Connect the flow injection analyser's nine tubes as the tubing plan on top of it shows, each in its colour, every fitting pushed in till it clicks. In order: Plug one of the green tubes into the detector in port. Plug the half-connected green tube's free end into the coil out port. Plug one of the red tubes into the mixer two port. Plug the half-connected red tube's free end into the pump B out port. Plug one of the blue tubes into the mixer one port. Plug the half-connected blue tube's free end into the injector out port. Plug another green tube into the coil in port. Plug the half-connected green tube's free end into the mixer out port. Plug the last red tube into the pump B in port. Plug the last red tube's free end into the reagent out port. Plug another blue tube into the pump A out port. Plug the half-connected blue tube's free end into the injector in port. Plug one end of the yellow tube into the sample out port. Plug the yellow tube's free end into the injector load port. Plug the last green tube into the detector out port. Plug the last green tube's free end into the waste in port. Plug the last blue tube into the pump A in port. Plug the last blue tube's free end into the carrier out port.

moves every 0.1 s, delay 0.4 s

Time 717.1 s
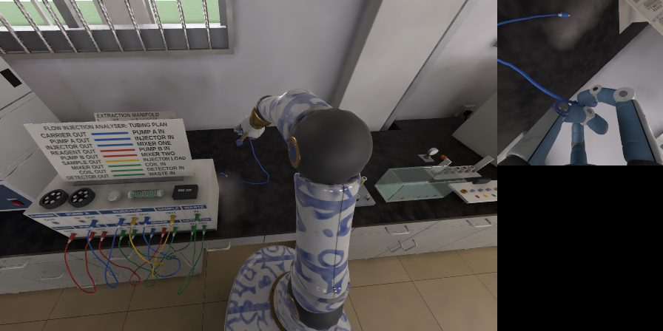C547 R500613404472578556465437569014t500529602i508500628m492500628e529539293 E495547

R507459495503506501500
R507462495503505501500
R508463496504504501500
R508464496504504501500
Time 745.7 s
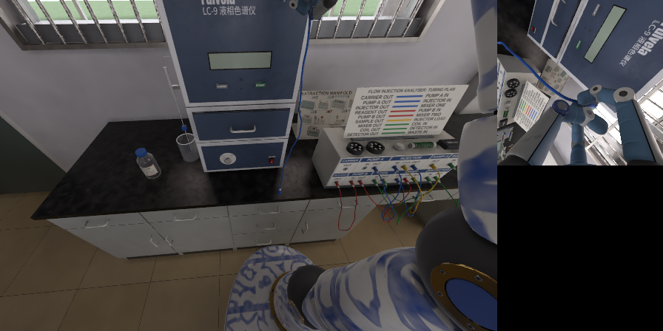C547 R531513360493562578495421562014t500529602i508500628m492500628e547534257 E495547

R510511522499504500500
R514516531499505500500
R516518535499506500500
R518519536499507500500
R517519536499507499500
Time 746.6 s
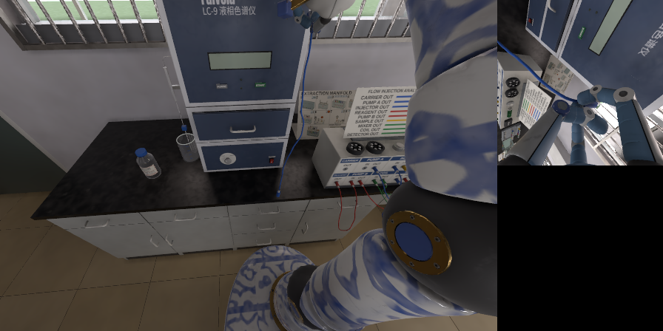C547 R538521375500564577501423564014t500529602i508500628m492500628e543533265 E495547

R513518521501507499500
R513518521502508500500
R514519521502508500500
R514519521501508499500
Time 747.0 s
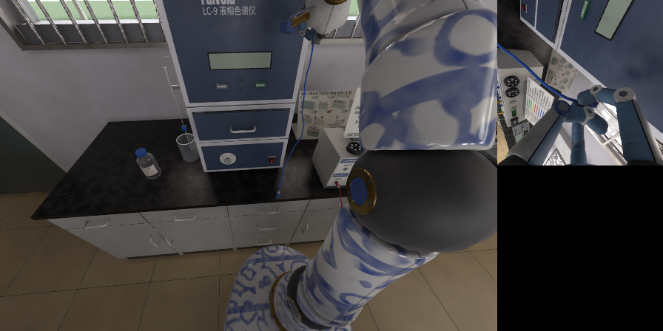C547 R545529390509564576508423564014t500529602i508500628m492500628e539534274 E495547

R513519520501507499500
R511521518501507500500
R510522514501506500500
R508523510501504500500
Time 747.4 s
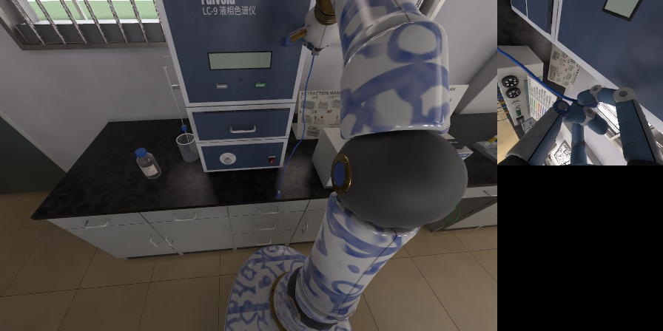C547 R551537399517563576514422561014t500529602i508500628m492500628e537535279 E495547

R506525506501503500500
R505526502500502500500
R505526497497502500500
R506527492494501502500
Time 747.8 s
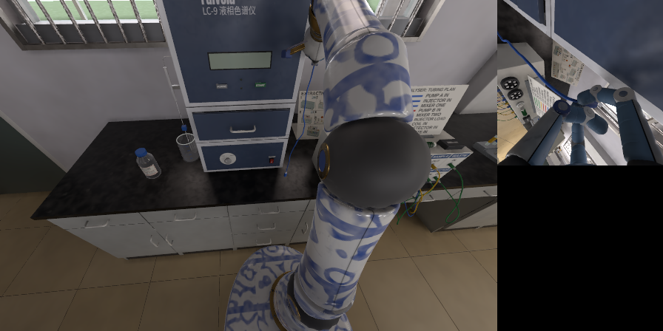C547 R556545406524562574520422559014t500529602i508500628m492500628e535536285 E495547

R510528485490499504500
R514530478486498505500
R515531475485498506500
R515531473485497505500
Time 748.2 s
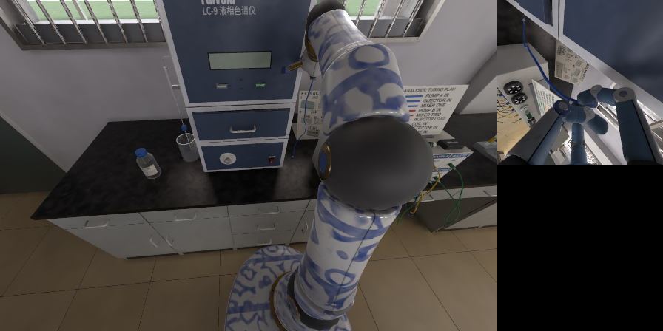C547 R559557408528563573522422559014t500529602i508500628m492500628e535535284 E495547

R516530472487496504500
R516529472490495503500
R516529471491494503500
R517529470491494502500
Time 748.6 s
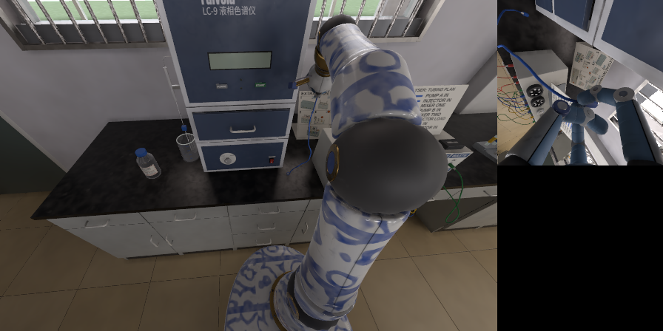C547 R564571400522576561525435572014t500529602i508500628m492500628e537535282 E495547

R517528471492493502500
R517528471493493502500
R518528473493494502500
R519529475494494502500
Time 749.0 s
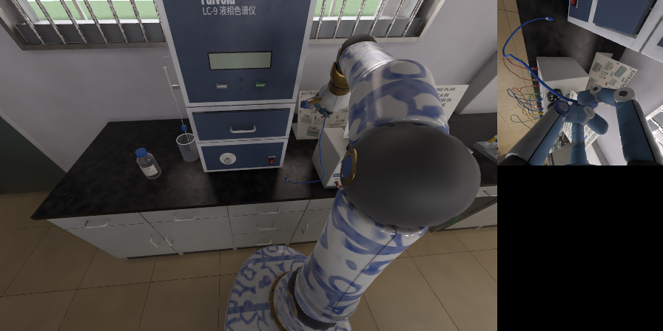C547 R570584387514586550522448583014t500529602i508500628m492500628e540534278 E495547

R523529479496495501500
R527529482497495500500
R529529485499495500500
R531528488501496500500
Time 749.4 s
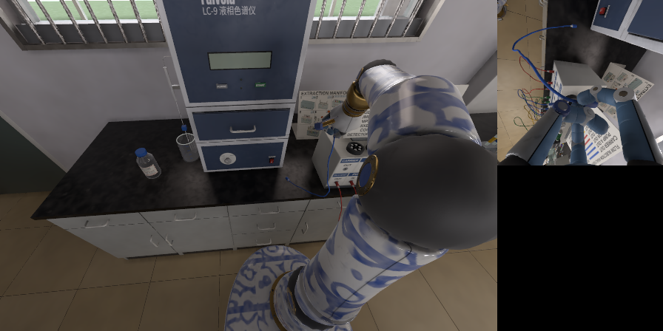C547 R577596375507591542515458589014t500529602i508500628m492500628e542534274 E495547

R532528489501497500500
R533529491501496500500
R532529495502496499500
R533528498503497499500e510509531
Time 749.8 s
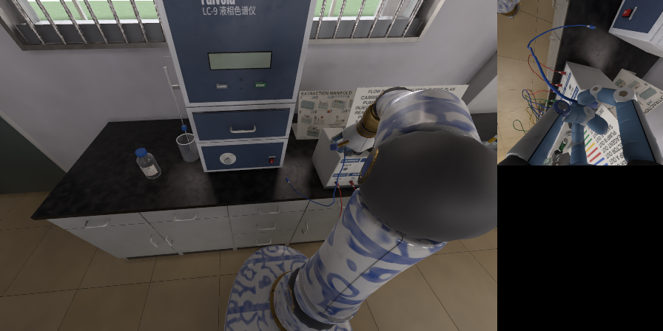C547 R588609367503592539508461592014t500529602i508500628m492500628e543534276 E495547

R533528503504497500500e515512534
R533528508504496500500
R534529509504497499500
R532528509505497499500
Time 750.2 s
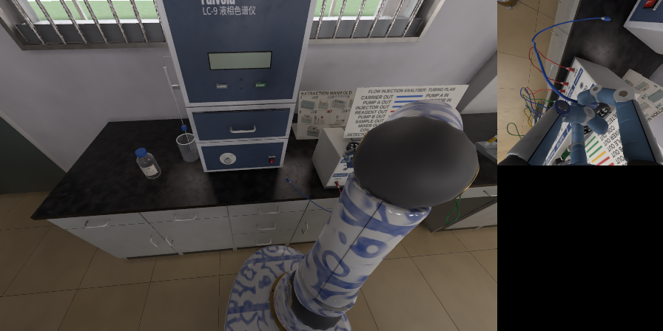C547 R602622364501591541503459591014t500529602i508500628m492500628e546536286 E495547

R528524508505497500500
R524520507504498500500
R513511504
hold
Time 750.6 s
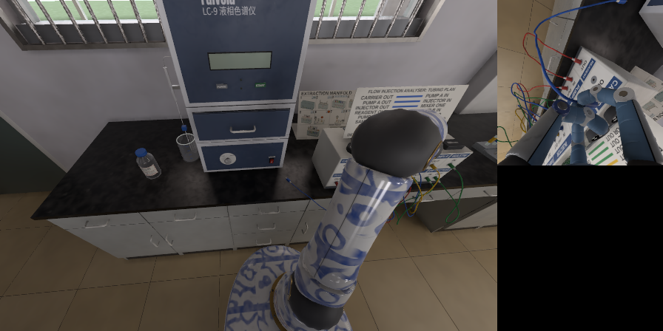C547 R616634367498589545498455589014t500529602i508500628m492500628e555543301 E495547

R499499500
hold
hold
R500500500
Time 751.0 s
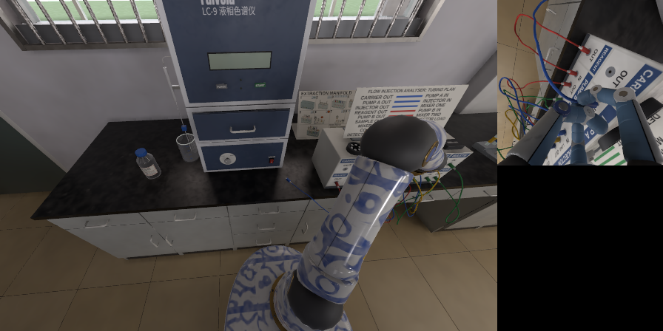C547 R626643369497587549495450587014t500529602i508500628m492500628e564549307 E495547

R504500502
R512501506499499500500
R518503509498499500500
R521507511
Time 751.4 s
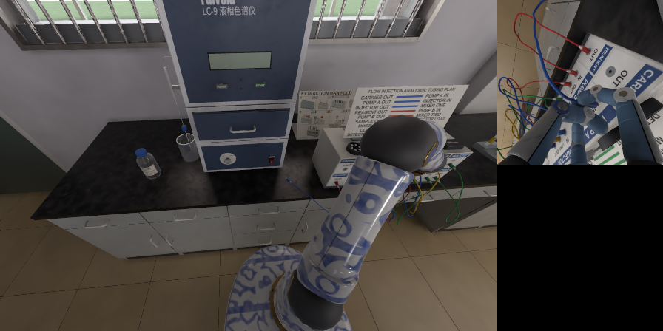C547 R626642370497587550495450587014t500529602i508500628m492500628e564549307 E495547

R518512510499500499500
R511516507499500499500
R505517505
R501515503
